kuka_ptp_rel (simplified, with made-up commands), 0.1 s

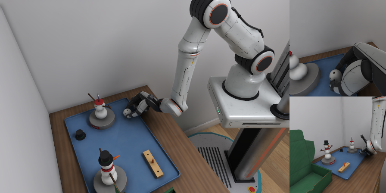R joints -18 45 132 77 -66 77, 604 -3 33, 75 8 -66, 10 -99 0, 20, tips 21 37 176, 22 95 178, 9 61 101, -14 57 90, -30 56 81. Torso joints 583. Base. Camera 544 743 814, -2 -74 -67, -100 2 1

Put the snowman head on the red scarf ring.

PTP_REL {A1 -0.09, A2 -1.93, A3 0.64, A4 0.60, A5 0.77, A6 -1.60}
GRIP(5.2)
SET_thumb({thumb_x -0.3, thumb_y 1.4, thumb_z -0.2})
SET_index({index_x -0.6, index_y -1.7, index_z -0.2})
SET_middle({middle_x 0.0, middle_y -0.5, middle_z -2.3})
SET_ring({ring_x 0.0, ring_y 0.0, ring_z -1.9})
